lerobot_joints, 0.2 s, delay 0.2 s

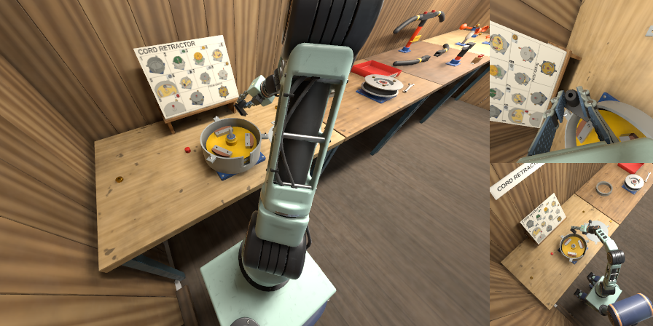R joints 45 23 5 106 72 35 -46, 600 -276 1050, 77 10 -63, -46 -59 -66, 29. Torso joints 329. Base. Camera -15 95 1461, 54 -34 -77, -52 -85 0
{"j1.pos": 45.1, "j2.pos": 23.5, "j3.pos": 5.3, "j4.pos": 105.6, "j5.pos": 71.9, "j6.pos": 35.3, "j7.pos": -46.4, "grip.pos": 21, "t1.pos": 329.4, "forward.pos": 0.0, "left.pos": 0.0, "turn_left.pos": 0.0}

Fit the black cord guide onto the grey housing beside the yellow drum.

{"j1.pos": 51.8, "j2.pos": 23.4, "j3.pos": 4.8, "j4.pos": 111.8, "j5.pos": 83.0, "j6.pos": 45.8, "j7.pos": -29.2, "grip.pos": 11, "t1.pos": 329.5, "forward.pos": 0.0, "left.pos": -0.1, "turn_left.pos": 0.0}
